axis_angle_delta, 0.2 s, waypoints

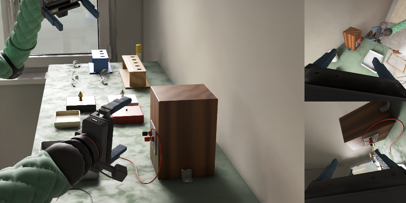R 647 -174 162, 63 77 6, -8 15 -99, 110. L 565 234 336, 50 -73 -46, -86 -46 -21, 110. Base. Camera 548 -1154 537, 16 94 -31, 99 -16 0

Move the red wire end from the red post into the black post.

right position: 0.2 -0.8 -0.7; rotation: 0.64 0.62 -0.45 3.3
left position: 0.0 0.0 0.0
base: 0.0 0.0 0.0
